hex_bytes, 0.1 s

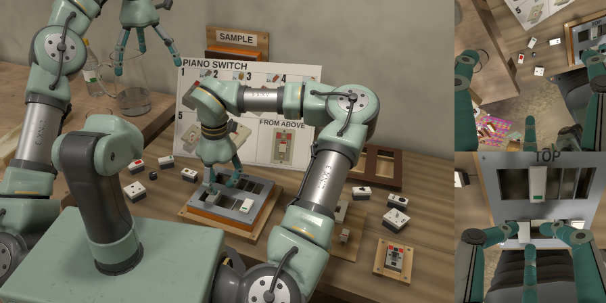R -46 617 705, 0 100 0, 56 0 -83, 33, tips 0 -26 146, 21 12 146, -21 12 146. L -217 368 897, 0 100 0, 97 0 -23, 142, tips 0 82 147, 71 -41 147, -71 -41 147. Base. Camera 707, -2 59 80, 100 4 0

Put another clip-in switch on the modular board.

9518517EC8008048A09C68008008008008008008008008007F88017FE800800800000800800800800800800800800800800800800
